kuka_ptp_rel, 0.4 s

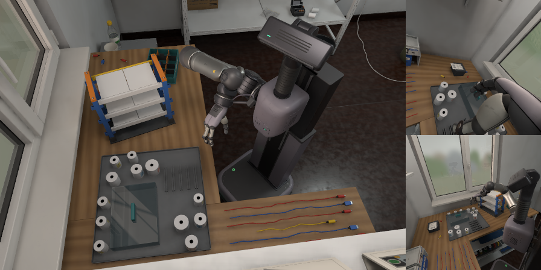R joints 124 40 107 116 -85 -89 82, 390 14 391, 4 27 -96, 100 7 6, 61, tips 13 3 105, 20 76 106, 5 76 105, -8 34 55. Torso joints 704. Base. Camera 753 392 1207, -34 -43 -84, -79 62 0

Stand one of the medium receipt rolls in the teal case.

PTP_REL {A1 -5.11, A2 -11.65, A3 -6.93, A4 -13.19, A5 -9.26, A6 6.92, A7 1.82}
GRIP(61.2)
